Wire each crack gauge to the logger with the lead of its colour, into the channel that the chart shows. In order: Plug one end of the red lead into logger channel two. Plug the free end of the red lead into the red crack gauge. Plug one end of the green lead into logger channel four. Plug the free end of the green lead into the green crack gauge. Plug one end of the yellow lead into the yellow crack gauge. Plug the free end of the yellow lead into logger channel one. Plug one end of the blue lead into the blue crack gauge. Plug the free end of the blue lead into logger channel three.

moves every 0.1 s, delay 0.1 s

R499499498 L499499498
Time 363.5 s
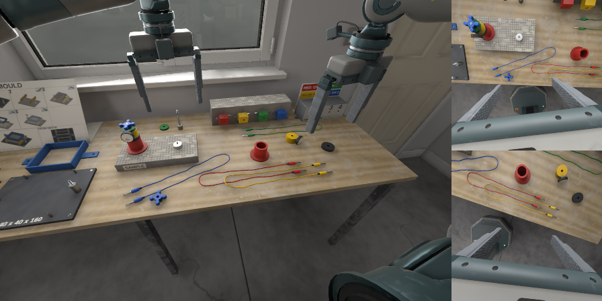C543 R574571353500600500594500534128e637497297 L467562365500600500594500534128e410507303

hold
R498499498500501501500
R497499497500503502500
R495499496499505504500
R493499495499507506500e502502498
R490499494498510508500e503502496
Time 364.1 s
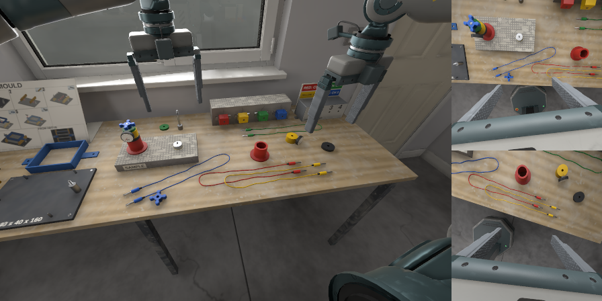C543 R573571352497600499595503531128e638498296 L467562365500600500594500534128e410507303

R487498494497512510500e505503495
R484497493496515512500e506506495
R482496493495517514500e508508494
R480495492495519515500e509509492
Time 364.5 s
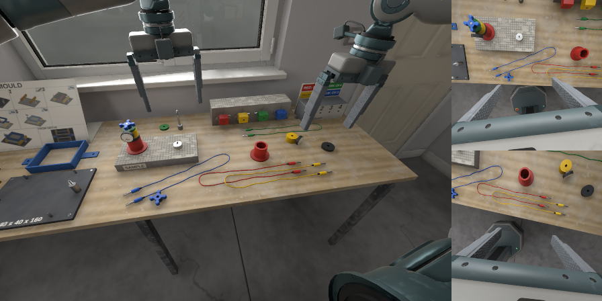C543 R569570351486599497597515517128e641500294 L467562365500600500594500534128e410507303

R478493492493521517500e510510491
R475490493492524519500e511512491
R473487495489526521500e512514491
R471483497487528523500e513516491
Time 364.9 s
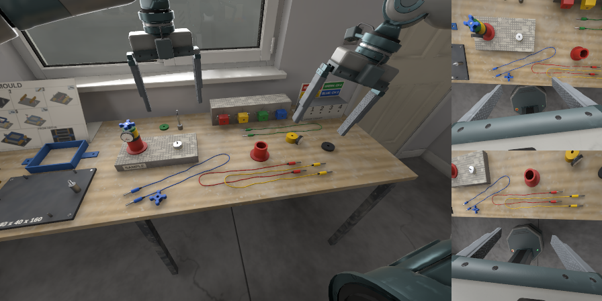C543 R561568349466594495594534491128e644503290 L467562365500600500594500534128e410507303

R470480499485530524500e513517491
R470475501483531526500e513519490
R470470504480532527500e513521491
R472465508477533529500e513523491
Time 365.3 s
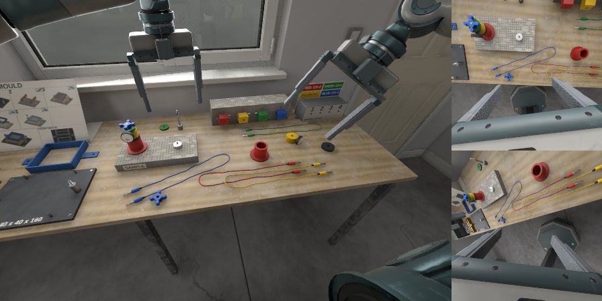C543 R552562349440580497572552454128e649509286 L467562365500600500594500534128e410507303

R474461512473533531500e513525493
R478458517470533533500
R482455521466533534500
R487453526463532535500
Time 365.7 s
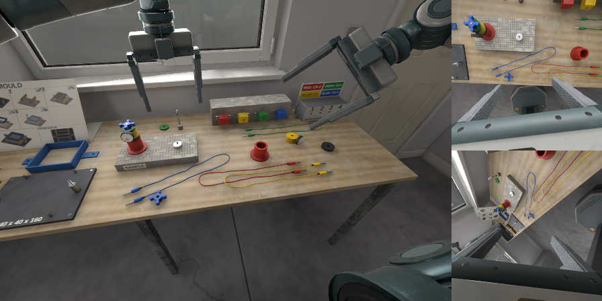C543 R543550353416554504528550418128e653517283 L467562365500600500594500534128e410507303

R492452531459531537500e510531499
R498453535456529538500e510535501
R504455540453527540500e509537503
R510460544450524541500e507537506
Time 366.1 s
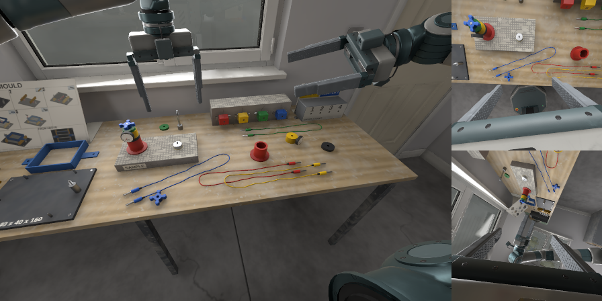C543 R541534364404521519482508402128e656526282 L466562365500600500594500534128e410507303

R515466547448522542500e505537508
R519474550445519543500e503535510
R520483552443517544500e500533514
R521493553441514545500e499531515
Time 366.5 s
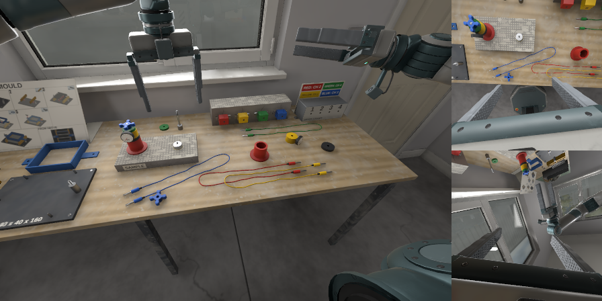C543 R546524380408492539473440425128e657537285 L466562365500600500594500534128e410507303

R519504553440512545500e497529518
R516516552439510545500e496528520
R510526549438509544500e494526523
R504536544437507543500
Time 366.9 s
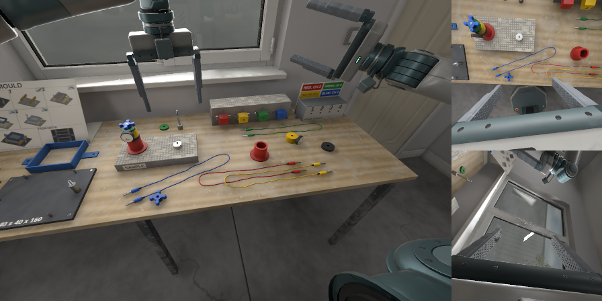C543 R553526398422483560509402484128e656546290 L466562365500600500594500534128e410507303

R497545538436506542500
R490552531435506541500e488518528 Le503502502
R482558523435506539500e486515530
R476562515434507537500e485509530 Le503501502
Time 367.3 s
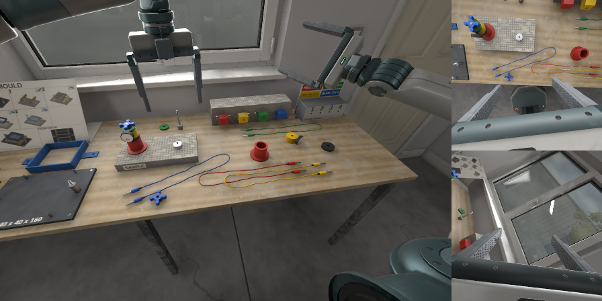C543 R552540410432497573552427545128e653552298 L466562365500600500594500534128e410507303

R471567508432508536500e484505533
R473562501439509529500e484501530
R479557498444511523500e484498528
R486551497450513517500e484495526 Le502501501
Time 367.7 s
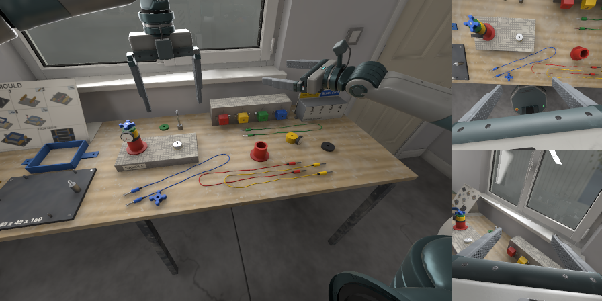C543 R544561414434525571573499568128e648553307 L466562365500600500594500534128e410507303

R493546498454516513500e484491524 Le502502501
R498541497457518510500e484489522
R501537495459519508500e484486522 Le502501501
R504533493462520506500e484484520
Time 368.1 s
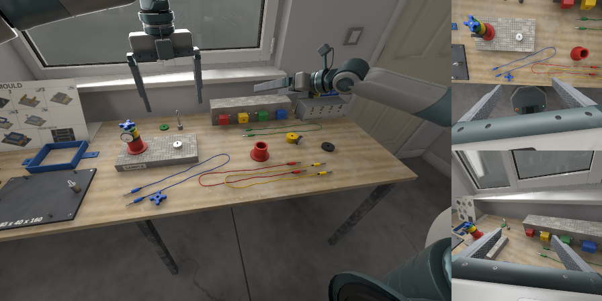C543 R542577414440550562580543543128e643550314 L467562365500600500594500534128e410507303

R507529490464521504500e484481519
R510524488466522503500e485480517
R513520486468523501500e486480515
R515516485470524500500e486479514
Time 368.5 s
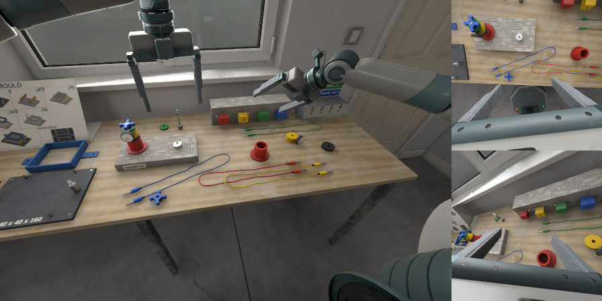C543 R544587411450571550582557502128e639543319 L467562365500600500594500534128e410507302

R517512484472524499500e486478513
R519508483474525498500e487477511
R521504482475525497500e488477509
R522501481477525496500e488476508
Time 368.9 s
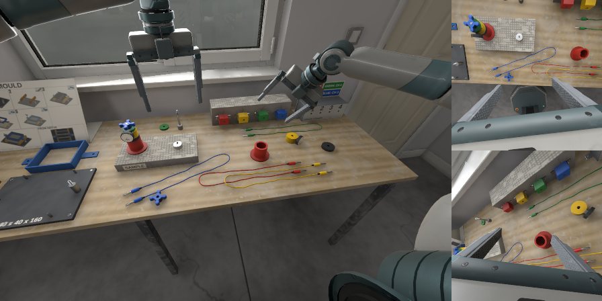C543 R550591406463585537577551462128e636537322 L467562365500600500594500534128e410507302

R522498481479524495500e488476507
R523495481481523494500e489476505
R523493481483523494500e490477504
R523491482485522494500e491478502
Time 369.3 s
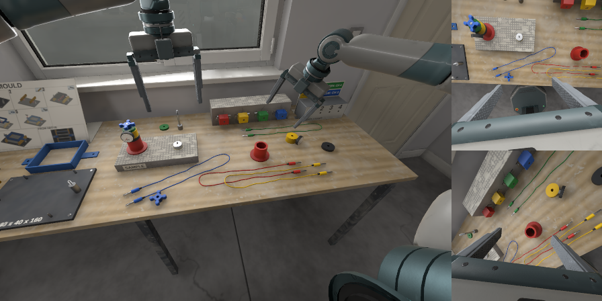C543 R557591400476594524565534432128e633529323 L467562365500600500594500534128e410507302

R523490482487522494500e492478501
R522489483488520494500e492480501
R521487483489519494500e493481500
R519487484490518494500e493482500
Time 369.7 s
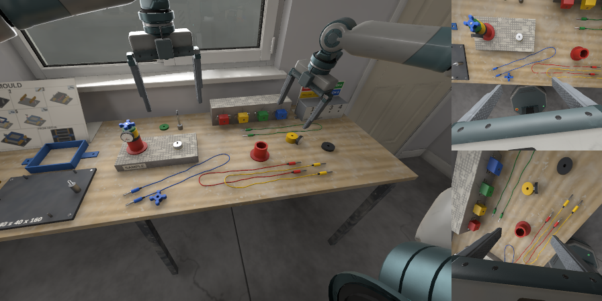C543 R565588395487598514547519414128e631522322 L467562365500600500594500534128e410507302

R518487485492517494500e493484500
R516488486493515494500e493484500
R514488487494513495500e494487500
R512489488495511496500e495489500
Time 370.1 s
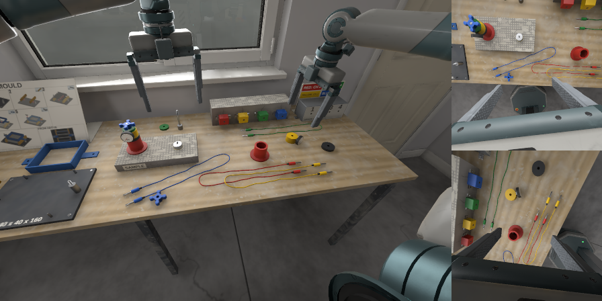C543 R571584390495600506530507405128e630517321 L467562365500600500594500534128e410507302

R511490490495510497500e496491500
R509492492496508497500e496492500
R507493493497506497500
R504495495498504498500
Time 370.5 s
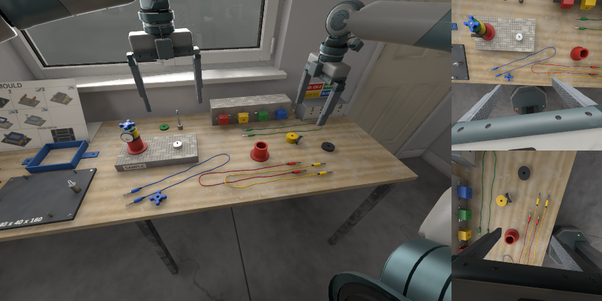C543 R575582388499600501520501402128e630515321 L467562365500600500594500534128e410507302

R502496496
hold
hold
hold
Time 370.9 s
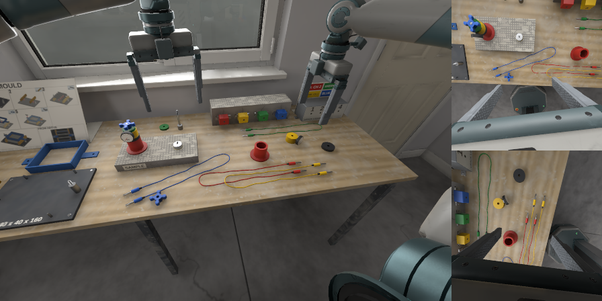C543 R576581387500600500517500401128e630514321 L467562365500600500594500534128e410507302

hold
hold
R499498498
R499497497
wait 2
R499499498
hold
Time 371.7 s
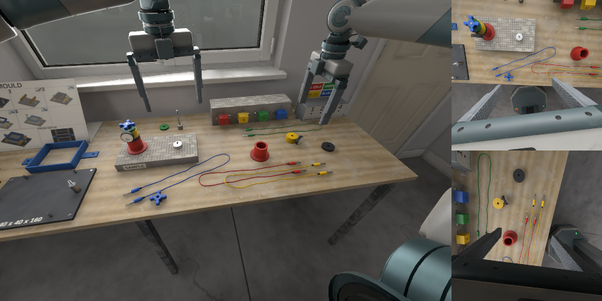C543 R575581386500600500517500402128e630514320 L467562365500600500594500534128e410507302

hold
R499511499500501500460e501511505
R499525499500501500460e504524507
R500543499500500500460e507538510
R501555499501500500460e507541509
R501561499501500500460 L500499499
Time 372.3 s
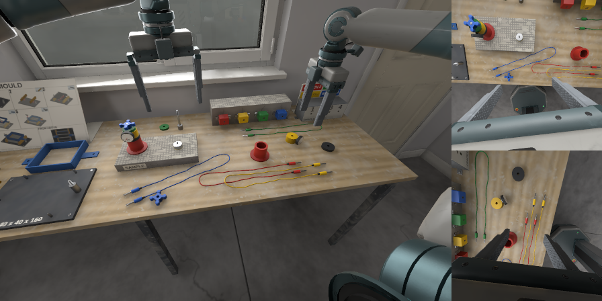C543 R576590387500600499517499401073e632524323 L467562365500600500594500534128e410507303

R500564498501501500465e504535507
R499564498e501532508
R500564498
R500560499
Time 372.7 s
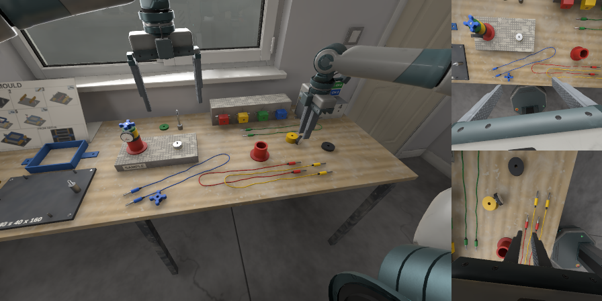C543 R576611387500600500516500401024e633534325 L467562365500600500594500534128e410507302

R500554499
R499543499
R499532499
R499518499
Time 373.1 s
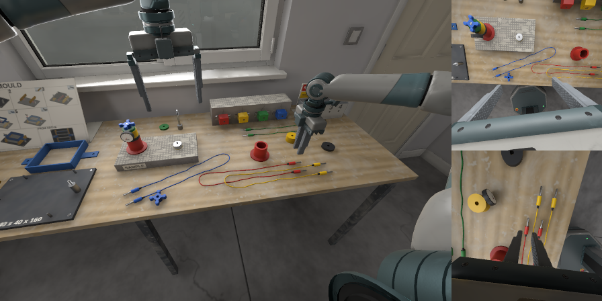C543 R576629386500600500516500401024e632540326 L467562365500600500594500534128e410507302

hold
hold
hold
hold
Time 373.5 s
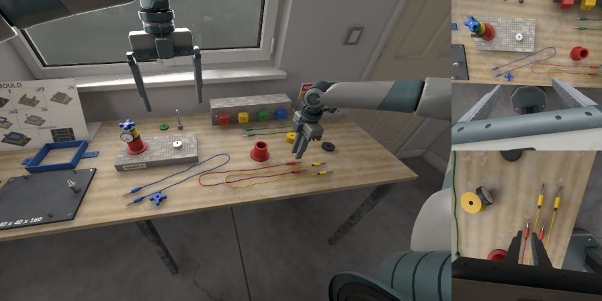C543 R576632387500600500516500401024e632541327 L467562365500600500594500534128e410507302

R494515497
R490529496500501500500
R490536496
R494529498
R497519499
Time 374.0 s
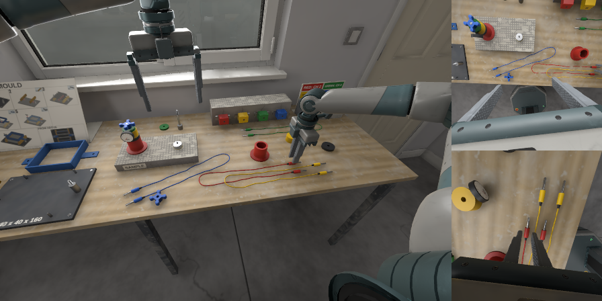C543 R573641386500600500515500401024e630544329 L467562365500600500594500534128e410507302

R499510498
hold
hold
R500500499500500500476
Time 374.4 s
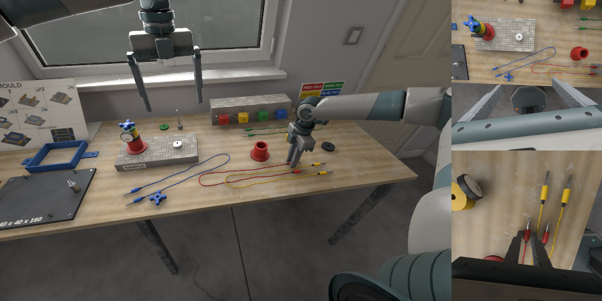C543 R573644386500600500515500401023e629545330 L467562365500600500594500534128e410507303

hold
hold
hold
hold
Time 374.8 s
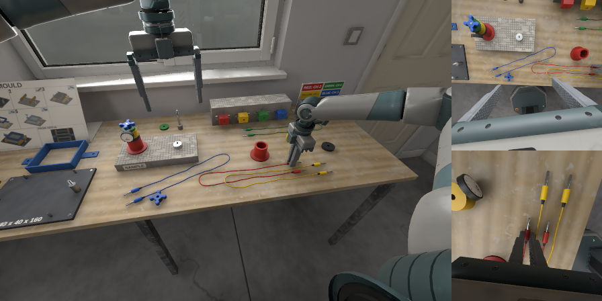C543 R573645386500600500515500401012e629545330 L467562365500600500594500534128e410507303

hold
R500484499
R499468499
R499449499
R499442498
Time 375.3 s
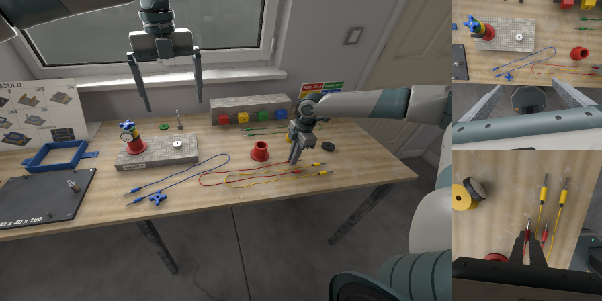C543 R573637386500600500515500401012e631543328 L467562365500600500594500534128e410507302

R499447498
R500459498
R500475499
R500487499
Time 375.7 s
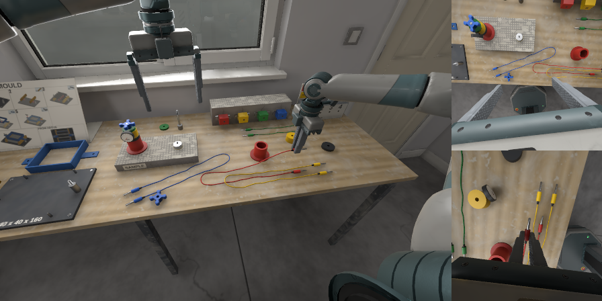C543 R573623386500600500515500401012e632539326 L467562365500600500594500534128e410507303

hold
hold
hold
hold
R499499499 B503495498
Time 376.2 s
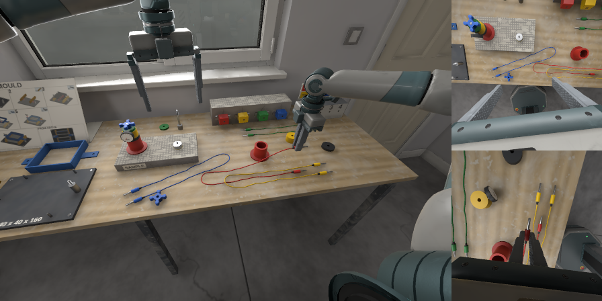C543 R573621386500600500515500401012e632539326 L467562365500600500594500534128e410507302

B509487495
B516476491
B523467487
B528458483
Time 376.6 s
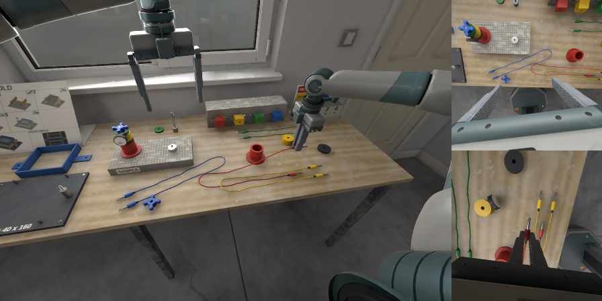C543 R573621387500600500515500401012e633539328 L467562366500600500594500534128e411507304

B532451480
B535446479
B537444478
B537443477
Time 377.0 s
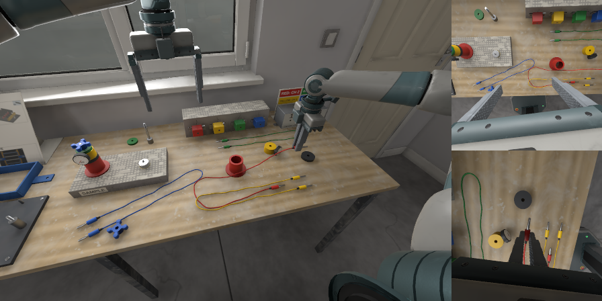C543 R573622386500600500515500401012e632539326 L467562365500600500594500534128e410507303

B537443477
B536445478
B533449480
B529455482
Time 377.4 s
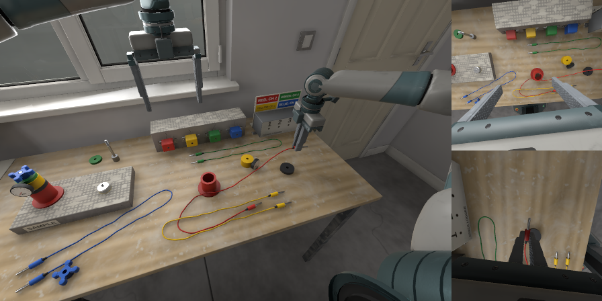C543 R573622386500600500515500401012e632539325 L467562365500600499594500534128e410507302

B525462485
B520471488
B513481492
B506492496
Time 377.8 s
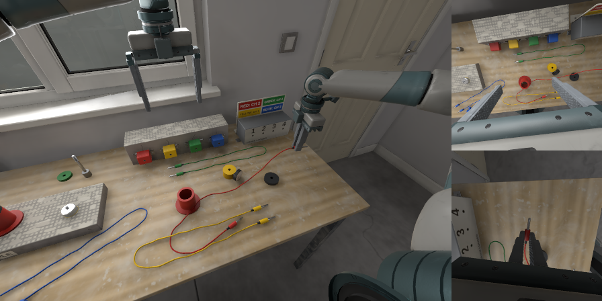C543 R572622385500600500515500401012e631539325 L466562365500600499594501534128e409507301

hold
hold
hold
hold
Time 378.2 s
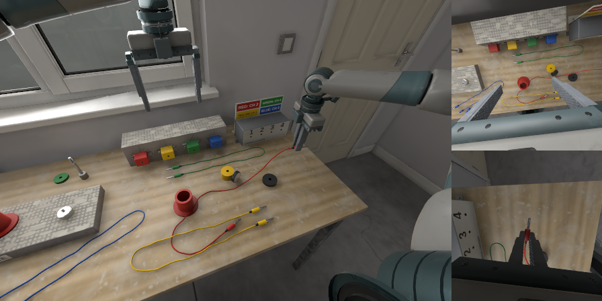C543 R573621386500600500515500401012e633539327 L467562365500600500594500534128e410507303

hold
hold
hold
hold
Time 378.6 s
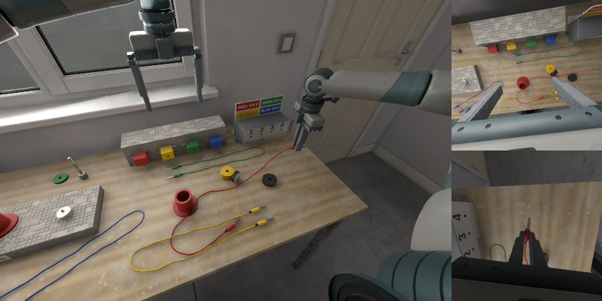C543 R573622386500600500515500401012e632539326 L467562365500600500594500534128e410507302

R497499500500497500500 L504506493500504500460
R495500503500493500500 L510515487500508500460
R491501506500486500500 L517525480500515500460
R488501507500481500500 L520532475500520500460
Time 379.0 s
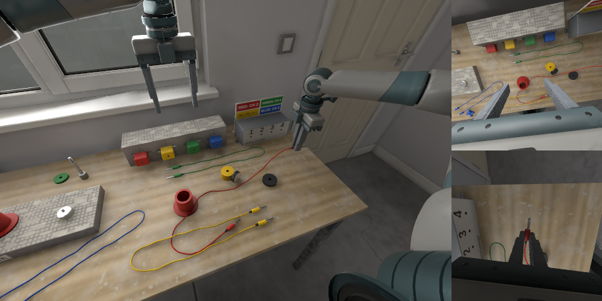C543 R572622387500600500522500402012e631539327 L469566362500600500596500527079e409509303

R487501508500478500500 L523535472500523500460
R487502509501476500500 L524537470500525500474
R487502509501476500500 L525537470500525499500e500519508
R487502509501476500500 L524537470500526499500
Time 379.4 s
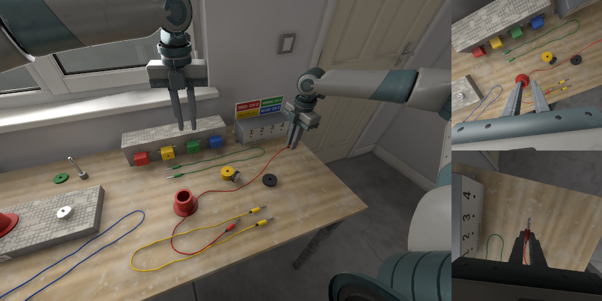C543 R568623390500600500546500411012e627539331 L477578354499600500600501500024e408515305

R487502509500476500500 L524537471500525499500
R487502509500476500500 L524537471500525500500
R487503509500476500500e484500513 L524537470499525500500
R488503510501476500500e484498512 L524537470500525500500
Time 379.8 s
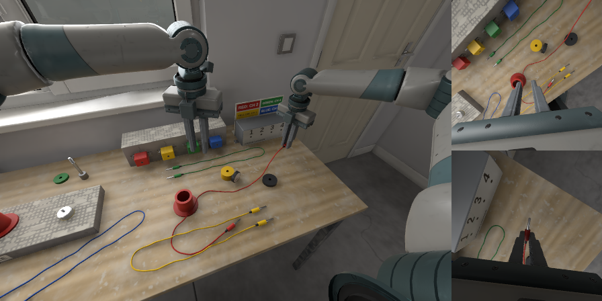C543 R564624393500600500569500427012e623540335 L485591344500600500596501472024e409521308

R488503510501477500500 L524537470500525500500
R488503510501477500500 L524536471500526499500
R488503510500476500500 L525536471500526499500e515522510
R489504510500476500500 L524536471500525500500
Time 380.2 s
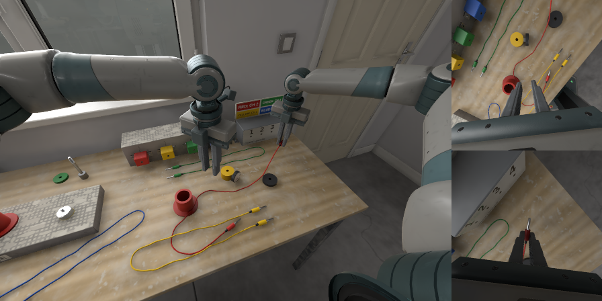C543 R560625397500600500586500448012e619539338 L493602335500600500584500445024e412528311

R489504510500476500500 L524538471500525500500
R490505510500476500500 L523538471500525500500
R490505510501476500500 L523539472499525499500
R490505511501476500500 L522539474500525500500
